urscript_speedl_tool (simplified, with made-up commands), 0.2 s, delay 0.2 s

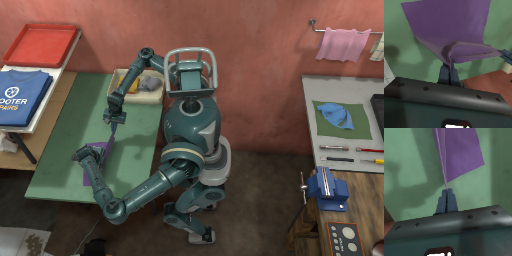R -433 1371 1062, -23 96 -13, -97 -22 9, 2. L -449 1358 845, 10 93 36, 24 -38 89, 2. Base. Camera 2274, -1 79 61, 100 1 0

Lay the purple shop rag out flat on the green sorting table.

right: speedl(in_tool([-0.005, -0.096, 0.044, -0.07, -0.07, 0.01]), a=5)
right: rq_move(254)
left: speedl(in_tool([-0.086, 0.004, 0.071, 0.37, 0.14, 0.49]), a=5)
left: rq_move(246)
set_base([0.000, 0.000, 0.00])
